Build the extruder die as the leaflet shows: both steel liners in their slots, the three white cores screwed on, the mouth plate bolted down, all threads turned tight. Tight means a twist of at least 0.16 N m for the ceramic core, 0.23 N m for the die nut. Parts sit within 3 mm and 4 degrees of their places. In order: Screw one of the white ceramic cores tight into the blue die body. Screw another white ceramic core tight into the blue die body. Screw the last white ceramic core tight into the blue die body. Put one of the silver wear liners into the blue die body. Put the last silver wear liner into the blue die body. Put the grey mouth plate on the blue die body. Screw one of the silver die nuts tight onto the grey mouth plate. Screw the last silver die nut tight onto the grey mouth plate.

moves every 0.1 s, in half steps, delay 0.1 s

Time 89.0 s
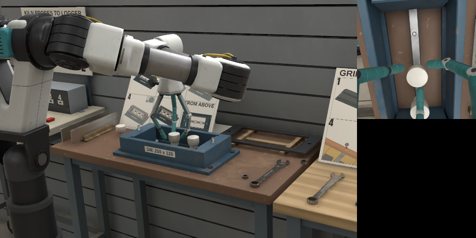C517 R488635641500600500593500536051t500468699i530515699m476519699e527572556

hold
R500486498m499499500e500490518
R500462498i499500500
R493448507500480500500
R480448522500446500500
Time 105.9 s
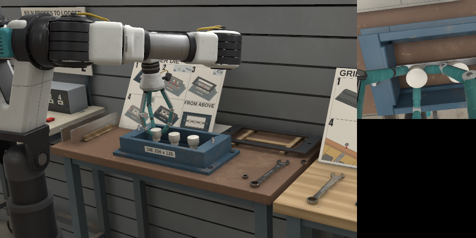C517 R473634652500600500518500402033t500478699i520511699m480512700e526556574

R502500498500634500500
R500500498500636500500
R500500498500638500500
R500500498502638500500i489496497
R502500498502638500500
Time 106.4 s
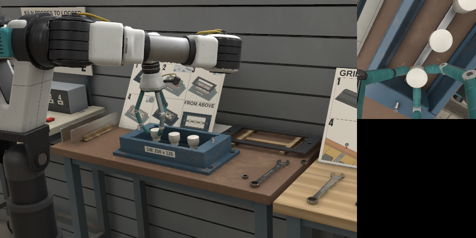C517 R473634652500600500430500428033t500478699i520511699m480513699e525559574

R500500498500638500500i487495496m510491496
R500500498500638500500t500509498i485494496m511490496e492516512
R500500498500638500500t500510497i484494495m513489495
R500500498500638500500t500511497i483493495
R500500498500638500500
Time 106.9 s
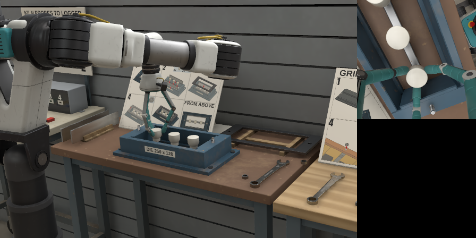C517 R473634652500600500402500517032t500478699i520511699m480512699e525563574

R500500500502638500500
R500498500502638500500
R502500500502638500500e490518510
R502500500500638500500
R502500500500638500500
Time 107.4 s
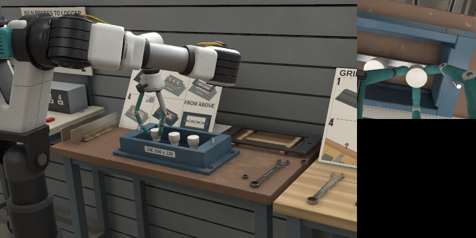C517 R473634652500600500459500591032t500478699i520511699m480511699e524567573

R502500500500640500500
R502500500502640500500
R502500500502638500500e488520511
R502500498502638500500
R502500498500638500500
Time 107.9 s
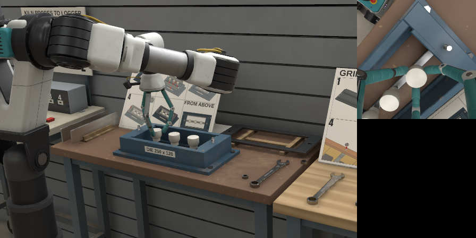C517 R473634652500600500553500585032t500477699i519511699m480510699e522571573

R502500498500638500500i485494495m515492495
R502500498500638500500
R502500498500638498500e484524513
R502500498500638498500
R502500498500632500500
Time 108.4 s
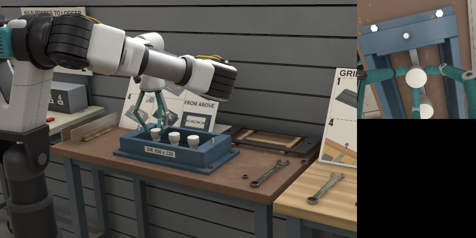C517 R473634652500600500600500504032t500477699i519511699m480511699e520576572

R502500498500596500500t500508498i490496497m510494497
hold
hold
hold
R502500498502502500500
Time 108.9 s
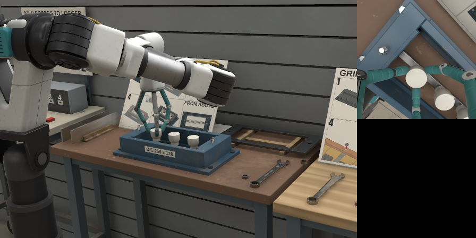C517 R473634652500600500593500463033t500477699i519511699m479511699e519579572

hold
hold
R502500498500500500500
R502500498500498500500t500504499i495498498m506497498
R502500498500494500500t500501500i500500501m500500501
R502500498500470500500t500499500i501500500m499500500
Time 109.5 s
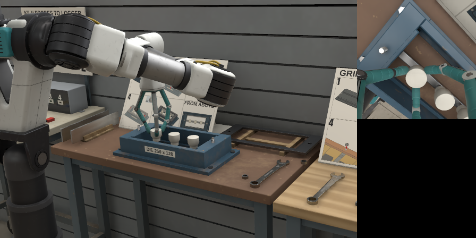C517 R473634652500600500593500463033t500477699i519511699m479512699e519579572

R501500496500428500500t500498500i501501500m499501500
R501500496500392500500t500498500i502501500m499501500e505476515
R501498496500370500500t500498500i502501500m499502500
R501500496500364500500m499501500
R500500498500362500500i502501500
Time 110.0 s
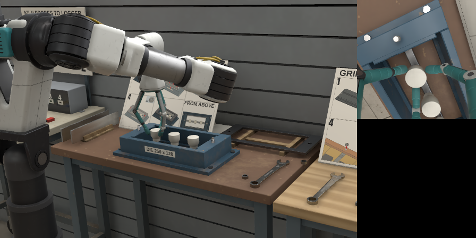C517 R473634652500600500598500522039t500474699i522513699m476513700e521575572

R500500498500360500500t500499500
R500498498500360500500e503474516
R501500496498360500500t500499500i501500500
R501500496498360500500
R502500498498360502500
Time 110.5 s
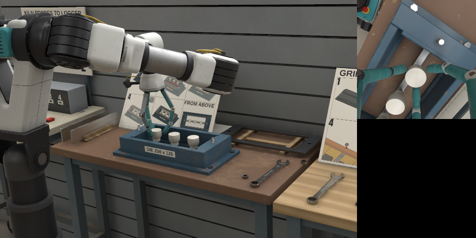C517 R473634652501600500536500593042t500473699i524514699m476513700e523570573

R502500498500360502500
R502500498500360502500
R501500496500360500500e501476516
R502500498500360500500
R502500498500360500500
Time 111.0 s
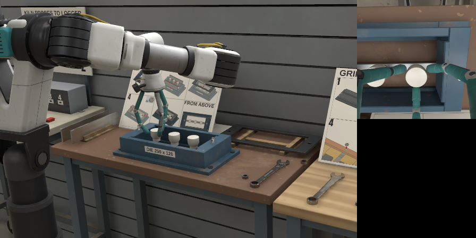C517 R473634652500600500442500581042t500473699i524514699m476513700e524565573

R500500498500360500500
R501500496500360500500
R500498498500360500500
R502498498500360500500
R501500496500360500500e499482515
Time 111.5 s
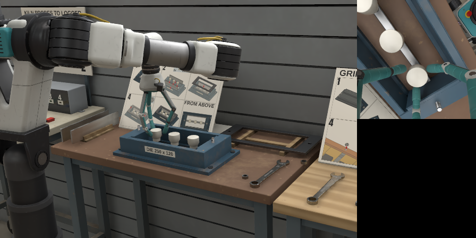C517 R473634652500600500400500496042t500472699i524514699m476513700e525562574

R501500496500360500500
R501500496500360500500
R500500498500360500500
R502500498500360500500e497480517
R502500498500360500500
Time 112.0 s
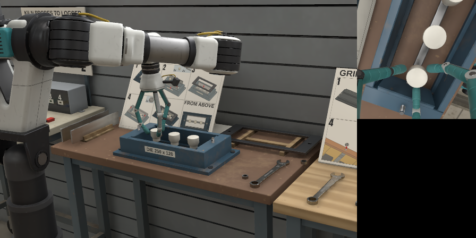C517 R473634652500600500449500414042t500472699i524514699m476513700e525558574

R502500498500360500500
R502500498500360500500
R501500496500382500500
R501500496500424500500
hold
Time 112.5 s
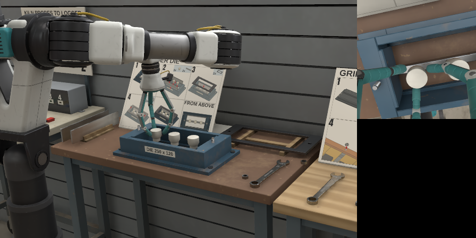C517 R473634652501600500538500408042t500472699i524514699m476513700e526555575

hold
hold
hold
R500500498500502500500t500502500i498499500m503499500
R500500498500506500500t500504500i496498500m505498500
R500500498500516500500t500504500i496498500m505497500
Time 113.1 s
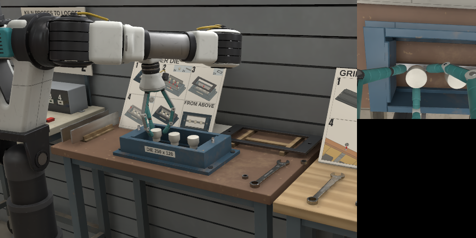C517 R473634652501600500546500411039t500474699i523513699m478513700e526555575

R502500498500532502500t500504500i496498500m500500499
R502500498500564502500t500500501i499499500m502498499
R502500498500598500500t500504499i493496498m508494498e494508511
R501500496500622500500t500508497i488494496m513491496
R500500498500634500500t500506498i490496497m511493497
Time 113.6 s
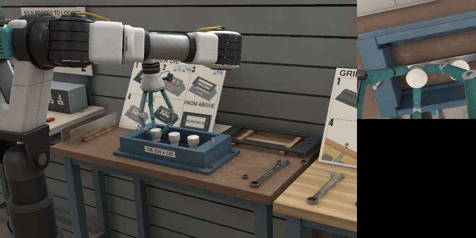C517 R473634652500600500509500400034t500477699i521510699m480513700e526556574

R500500498500638500500t500507498i488496496m512492496
R500500498500638500500t500506498
R500500498500638500500m511491496e492514512
R500500498500638500500t500507498i487495496
R500498498502638498500t500508498i485495496m512490496
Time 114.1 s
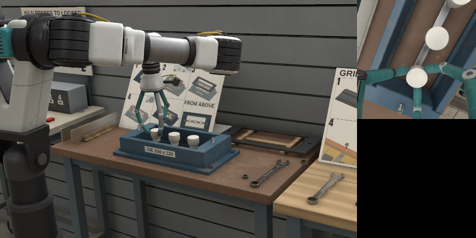C517 R473635652500600500423500436033t500478699i521510699m481513699e525560574

R500500498502638498500t500510497i483494495m514489495
R500500498502638500500m515489495
R502500498500638500500
R502500500500638500500e491514514
R502500500500638500500
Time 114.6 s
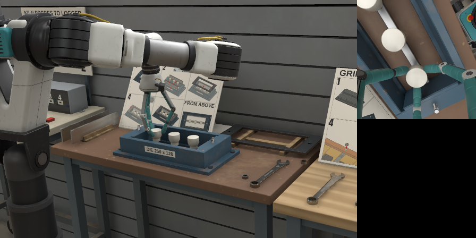C517 R473635652500600500404500528032t500478698i521509699m481513699e524564573

R502498500500638500500t500506499i487497497m510492497
R502498500502638500500t500508498i486497496m511491496
R502500500500638500500t500510498i484496496m513490496
R502500498502638500500t500511497i482495495m514489495
R502500498500638500500m514490495
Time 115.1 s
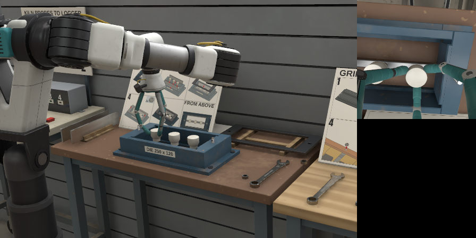C517 R473635652500600500469500595032t500477699i521509699m481512699e523568573

R502500498500640500500i483495495e488520512
R502500498500640500500
R502500498500638498500t500507498i489498497m510493497
R502500498500638498500
R502500498500638500500
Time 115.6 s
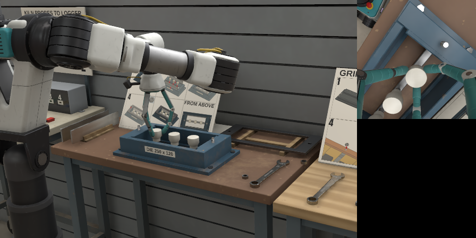C517 R473635652500600500561500579033t500477699i520509699m480512699e522572573

R502500498502638500500
R502500498502638500500e485524509
R502500498502638500500
R502500498500632500500
R502500498500596500500
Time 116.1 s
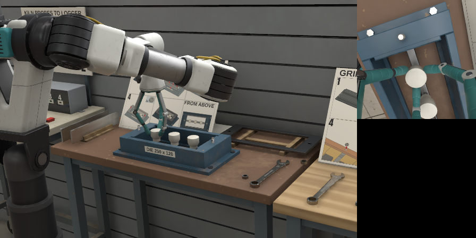C517 R473635652500600500600500494033t500477699i520510699m480512699e520577572

Ri490496497m512493496
hold
hold
hold
hold
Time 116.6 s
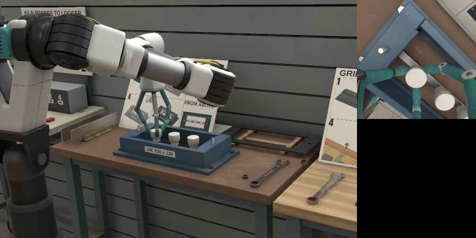C517 R473635652500600500593500462033t500477699i520510699m480512699e519579572

R500500498500496500500t500503499i495498499m506496498
R500500498500486500500t500499500i500500501m500500501
R502500498500450500500i501501500m499500500
R501500496500410500500t500498500i501501500m499501500
R501500496500380500500t500498500i502501499m499501499e507472513
R501500496500366500500t500498500
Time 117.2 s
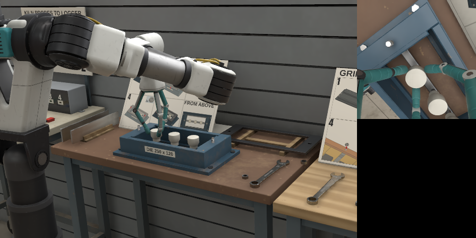C517 R473635652501600500600499502037t500474699i521511699m478513700e520577572

R501500496500362502500t500499500i502501500m498501500
R499500496500360502500i502502500
R502498498500360502500t500499500
R502500498500360500500t500499501i501502501
R502500498500360500500e503474518
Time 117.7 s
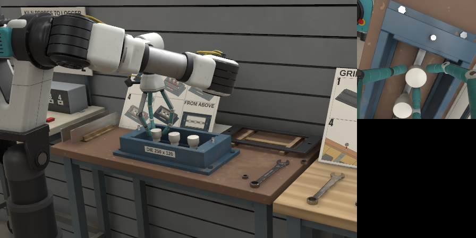C517 R473635652500600500554500584042t500473699i524514699m476514700e522571572

R502500498500360500500
R502500498500360500500
R502500498500360500500
R499500496500360500500
R499500496500360500500
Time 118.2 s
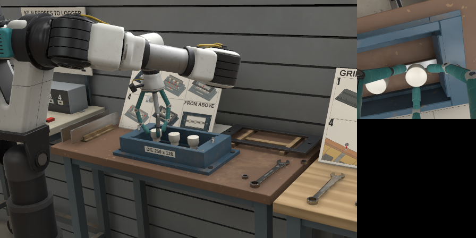C517 R473635652500600500459500591043t500472700i524514700m476514700e524567573

R499500496498360500500
R502500498498358500500e500476518
R502498498500360500500
R502500498500360500500
R502500498500360500500
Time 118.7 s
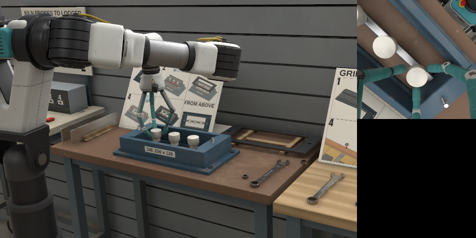C517 R473635652500600500401500516043t500472700i524514700m476514700e525562574

R501500496500360500500
R502500498500360500500
R499500496500360500500e499478515
R499500496500360500500
R502498498500360500500
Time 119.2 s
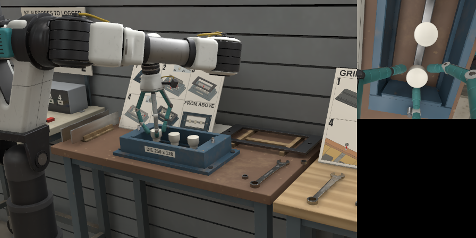C517 R473635652500600500433500426043t500472700i524514700m476514700e525559574

R502500498500360500500
R502500498500360500500
R502500498500360500500
R501500496500366500500
R501500496500402500500
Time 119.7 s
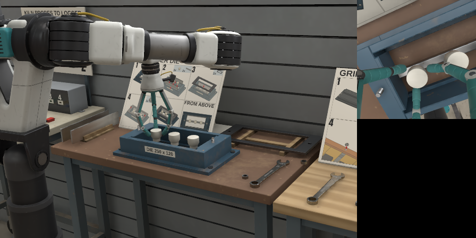C517 R473635652501600500524500403043t500472700i524514700m476514700e526556575

hold
hold
hold
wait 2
R500500498500502500500t500505500i495497500m505498500
R500500498500506500500
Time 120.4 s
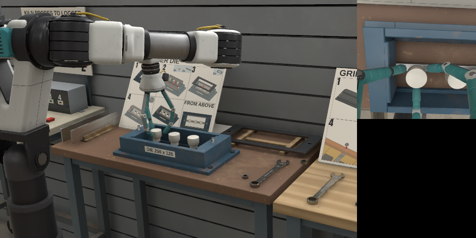C517 R473635652501600500546500411042t500473700i524514700m476514700e526555575

R502500498500514500500t500506500i495497500m505497500
R502500498500530500500t500502499i497498499m503498499
R502500498500564500500t500506498i491495497m509494497e494504513
R502500498500598500500t500508497i488494496m511492496
R502500498500622500500i489495496
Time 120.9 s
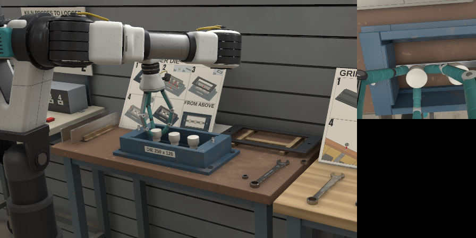C517 R473635652501600500525500403033t500478699i520511700m480513700e526556575

R502500498500634500500
R499500496502638500500
R500498498502638500500m510492496e492512512
R500498498502638500500i488496496
R500498498500638500500
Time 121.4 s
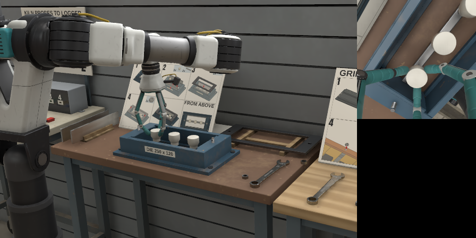C517 R473635652500600500437500422033t500478699i520510699m480513699e525559574

R500500498500638500500
R500498498500638500500t500509498i485495496m511490496
R500498498502638500500t500511497i483495495m512489495
R500498498502638500500i482495495m513488495
R500498500502638500500m513489495e490516512
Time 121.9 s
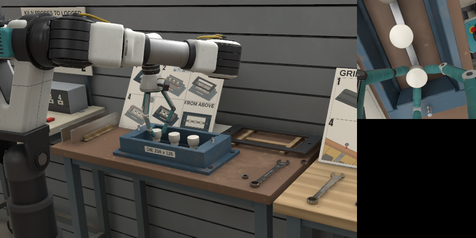C517 R473635652500600500400500508032t500478699i520511699m480512699e525563573

R500500500500638500500
R502498500500638500500i484494495
R502498500500638500500
R502498500502640500500
R502498500502640500500
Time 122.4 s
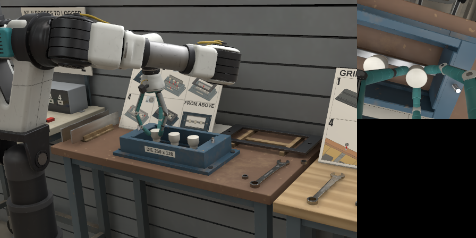C517 R473635652500600499451501587032t500478699i520511699m480512699e524567573

R502498500502638500500e490518510
R502498500500638500500
R502498500500638500500
R502500500500638500500
R504500497502638498500i484496495m514490495
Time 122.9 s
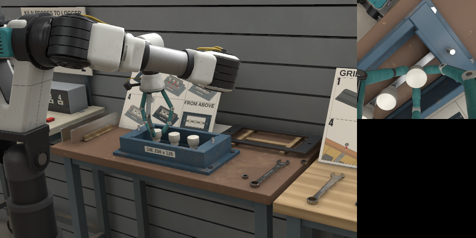C517 R473635652500600500545500589032t500477699i519510699m480511699e522571573

R502498498502638498500e486522513
R502498498500638500500
R502498498500638500500
R502500498500640500500t500510498i487496497m513492496
R502500498500632500500t500508498i490497497m510493497
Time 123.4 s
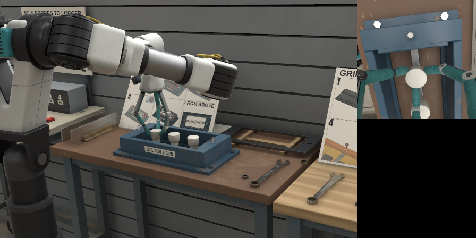C517 R473635652500600500599500513032t500478699i518511699m479511699e520576572

R501498496500596500500
Ri490497497m511493496
hold
hold
hold
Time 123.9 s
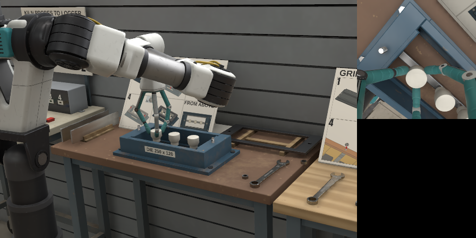C517 R473635652500600500593500462033t500478699i519511699m479512699e519579572

hold
R501500496500496500500t500504499i495498499m506496499
R501500496500486500500t500499500i499500500m500500501
R502500498500450500500i501501500m499500500e501484514
R502500498500410500500t500499500i501501500m499501500
R502500498502380500500t500498500i502501500m498502499
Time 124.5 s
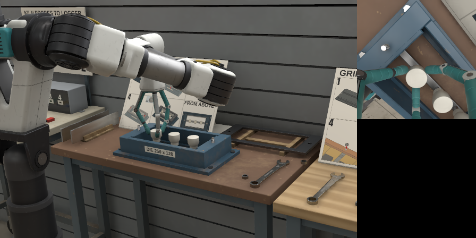C517 R473635652500600500599500484036t500476699i520513699m477512700e520577572

R501500496500368500500t500498500i502501500
R501498496500364500500t500498500
R501500496500362500500i502501500
R500500498500362502500e505474515
R500500498500362502500t500499500
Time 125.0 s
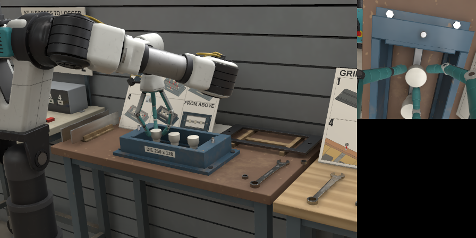C517 R473635652500600500570500571042t500473699i523514700m476514699e522572572

R502500498500362500500i501500500
R502500498500362500500
R502500498500360500500
R502498498500360500500
R501500496500362500500e501476516
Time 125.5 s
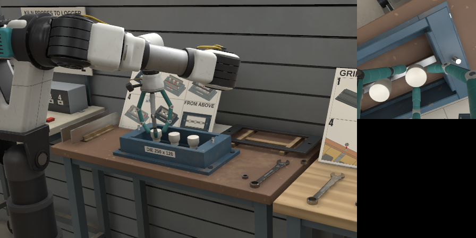C517 R473635652500600500480500598043t500472699i524514700m476514699e523568573

R501500496500362500500
R499500496500362500500
R500500498498362500500
R502500498498362500500
R502500498500362500500
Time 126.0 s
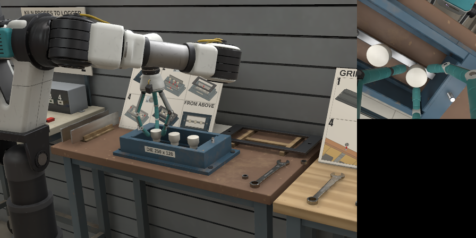C517 R473635652500600500408501538043t500472699i524514700m476514699e524564574

R502498498500360500500e499480515
R499500496500360500500
R502498498500360500500
R502500498500362500500
R502500498500362502500
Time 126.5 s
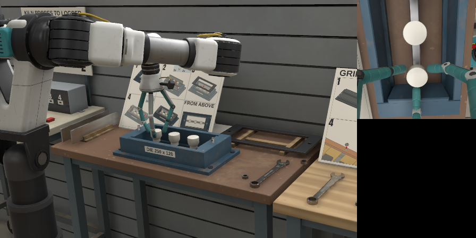C517 R473635652500600500417500444043t500472699i524514700m476514699e525560574

R501500496500362500500e497480517
R501500496500362500500
R502500498500368500500
R502500498500404500500
hold
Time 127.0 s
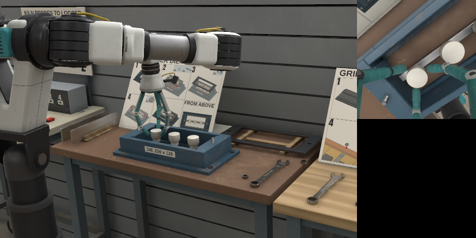C517 R473635652500600500494500400043t500472699i524514700m476514699e526556575

hold
R499500496
hold
hold
R502500498500502500500t500505500i495497500m504498500
R502500498500506500500t500510500i491495500m509495500
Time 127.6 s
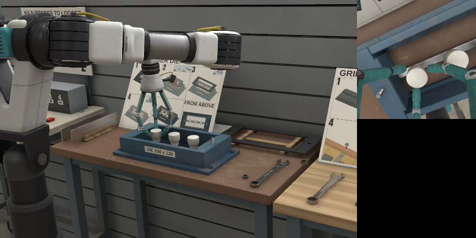C517 R473635652501600500502500400040t500474699i523514700m477513699e526556575

R502500498500514500500t500505499i493495498m507496499
R501500496500530500500t500511496i483490494m517490494
R501500496500566500500t500520492i472484488m528484488
R502500498500604500500t500522492i469484487m529482487
R502500498502630500500
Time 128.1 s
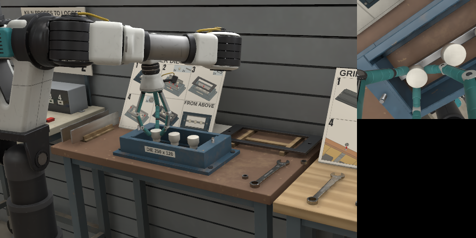C517 R473635652500600499471500404031t500479698i520510699m481512699e525558574

R502498498502642500500e494514509
R500498498502646500500
R500498498500646500500
R500498498500646500500t500513496i478489492m519487493
R500498498502646500500t500514496i476489491m520487492
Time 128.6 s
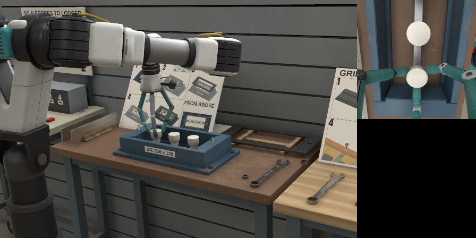C517 R473635652500600499404500474031t500479698i520511699m481512699e525561574

R500500498502646500500t500517495i473488490m523485491
R500500498502646500500t500520494i470486488m526483489e490516512
R500500500500646500500t500521493i469485487m528483488
R500498500500646500500
R500498500500648500500i469486487
